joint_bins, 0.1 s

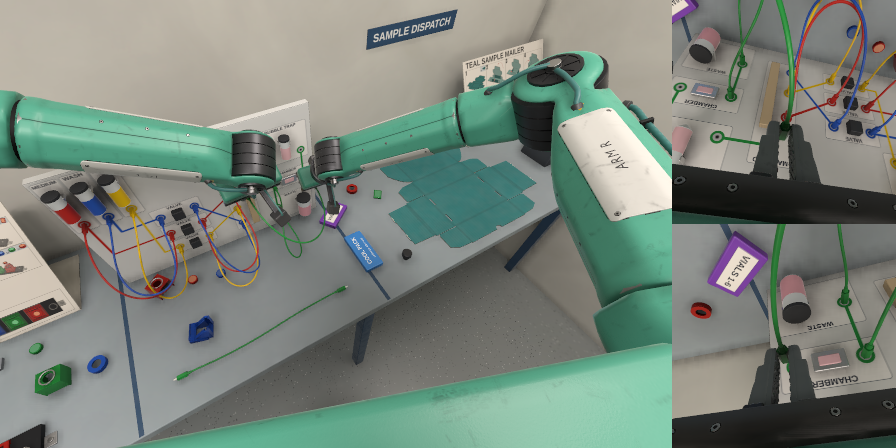R joints 92 19 -122 85 -125 41 -105, 737 -57 182, 56 15 -81, -27 96 -1, 10. L joints 101 22 -116 108 -120 79 -65, 622 97 283, 52 22 -82, -38 92 1, 10. Torso joints 775. Base. Camera 132 -14 760, 62 -10 -78, -17 -99 0

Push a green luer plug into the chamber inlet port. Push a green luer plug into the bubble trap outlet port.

127 125 127 120 135 122 117 1 128 128 128 124 129 126 123 1 128 128 128 128
